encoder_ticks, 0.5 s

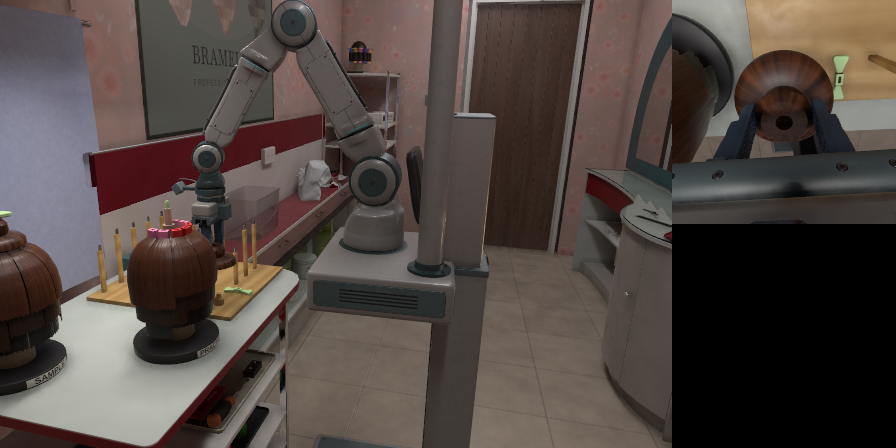R joints 0 25 12 127 -10 29 21, 442 72 965, -1 0 -100, -2 -100 0, 51. Torso joints 597. Base. Camera -76 1142 1355, 19 -94 -27, -98 -20 2
2048,2328,2188,3497,1931,2381,2288,51,597,0,0,2048

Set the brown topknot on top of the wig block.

2044,2188,2233,3409,1998,2605,2277,40,597,0,0,2048
